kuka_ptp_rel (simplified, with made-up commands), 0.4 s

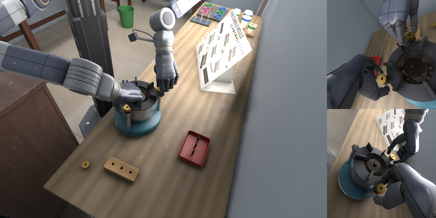R joints 36 85 -91 80 118 -69 -63, 479 -71 169, 0 0 -100, -18 98 0, 20, tips 15 23 124, 15 71 125, 6 43 74, -10 40 66, -21 40 59. L joints 39 99 -104 115 57 -56 71, 459 77 170, 0 0 -100, -94 34 0, 20, tips 15 -23 124, 15 -71 126, 6 -43 74, -10 -40 66, -21 -39 59. Torso joints 589. Base. Camera 847 -221 649, -48 41 -77, 55 83 10

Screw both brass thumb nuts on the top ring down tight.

R: PTP_REL {A1 -15.66, A2 0.59, A3 1.54, A4 -20.07, A5 2.76, A6 -26.60, A7 -37.23}
L: PTP_REL {A1 -16.66, A2 -2.07, A3 1.97, A4 -6.23, A5 3.46, A6 -32.49, A7 39.63}
L: GRIP(19.6)
SET_torso({t1 -1.4})
